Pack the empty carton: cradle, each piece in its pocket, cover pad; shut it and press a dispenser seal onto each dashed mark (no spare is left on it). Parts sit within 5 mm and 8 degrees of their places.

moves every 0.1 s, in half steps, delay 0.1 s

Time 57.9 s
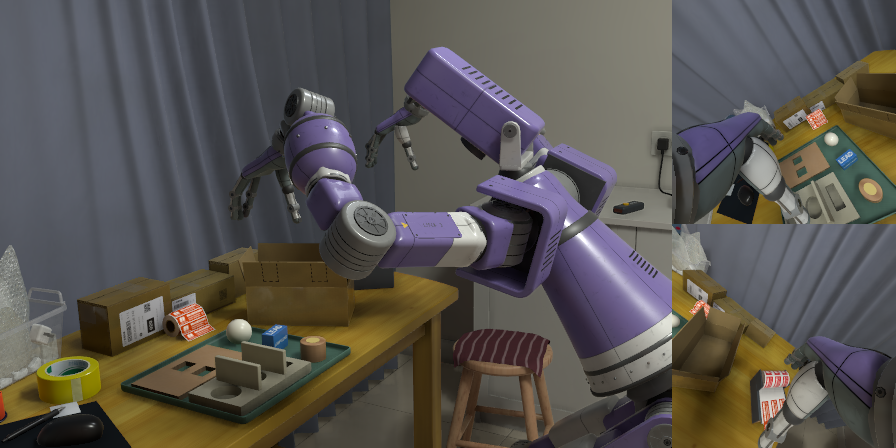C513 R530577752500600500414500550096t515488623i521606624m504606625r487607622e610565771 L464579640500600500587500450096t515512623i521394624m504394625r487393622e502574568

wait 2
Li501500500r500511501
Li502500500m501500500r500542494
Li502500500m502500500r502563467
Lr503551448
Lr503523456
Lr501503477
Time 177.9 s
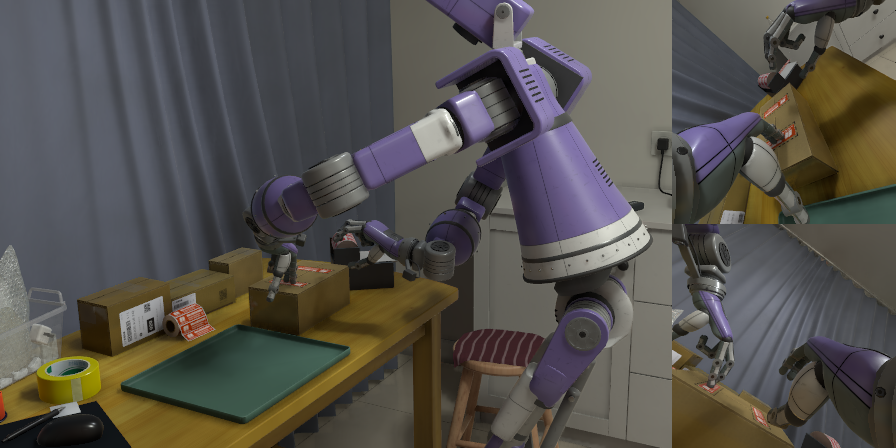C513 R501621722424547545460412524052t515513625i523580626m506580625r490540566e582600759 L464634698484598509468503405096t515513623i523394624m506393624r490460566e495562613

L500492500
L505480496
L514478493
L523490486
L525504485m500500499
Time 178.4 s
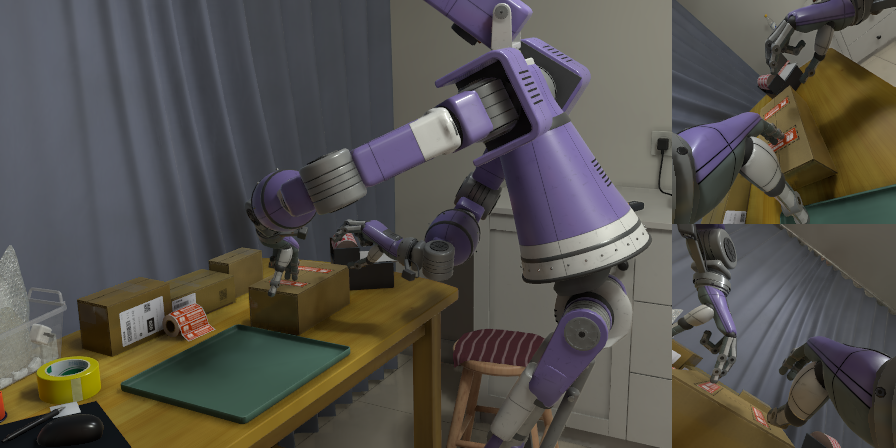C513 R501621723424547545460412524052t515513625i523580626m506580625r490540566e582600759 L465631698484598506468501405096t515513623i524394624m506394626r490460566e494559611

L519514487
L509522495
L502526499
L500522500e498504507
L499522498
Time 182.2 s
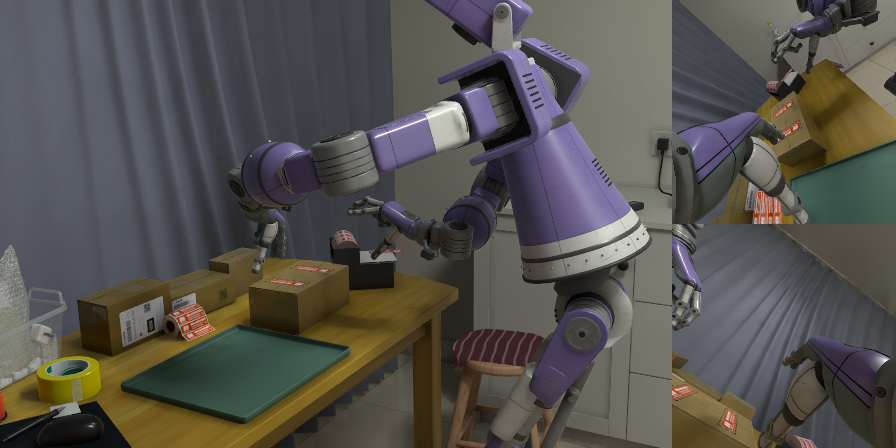C513 R511613729424547545460412524096t515488623i523601626m506606626r490540566e593598768 L459612678484598506468500405096t515513623i524394624m506393625r490460566e499549596

hold
hold
hold
hold
hold
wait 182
done
